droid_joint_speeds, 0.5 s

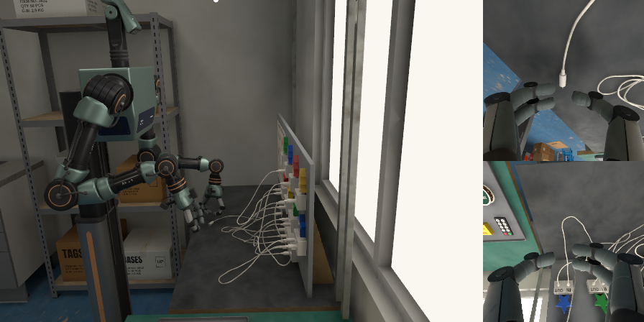R joints -30 13 138 7 -85 -81, 333 -262 219, 37 0 -93, 0 100 0, 22, tips 0 -20 129, 12 19 131, -12 19 131. L joints -10 6 94 19 -92 150, 322 217 48, -14 -22 -96, 87 -50 -1, 22, tips 0 20 129, 12 -19 130, -12 -19 130. Torso joints 888. Base. Camera 495 -1320 740, -1 96 -27, 100 0 -3

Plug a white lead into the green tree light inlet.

[0.00, 0.00, 0.00, 0.00, 0.00, 0.00, 0.82, 0.000, 0.000, 0.000, 0.000, 0.000, 0.000, 0.000, 0.000, 0.000, 0.00, 0.00, 0.00, 0.00, 0.02, 0.02, 0.83, 0.000, 0.000, 0.000, 0.000, 0.000, 0.000, 0.000, 0.000, 0.000, 0.000, 0.000, 0.000, 0.000]
